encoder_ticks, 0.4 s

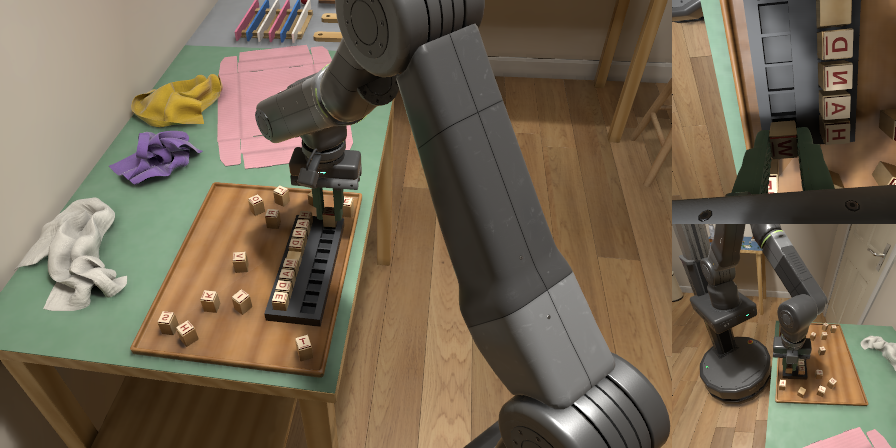R joints 0 46 79 0 55 -135, 602 -64 855, 0 0 -100, 71 70 0, 21. Torso joints 415. Base. Camera -50 338 1552, 61 -39 -69, -58 -82 -5
2046,2574,2947,2047,2673,518,21,415,0,0,2048

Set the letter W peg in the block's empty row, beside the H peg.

2046,2589,2951,2047,2654,518,32,415,0,0,2048
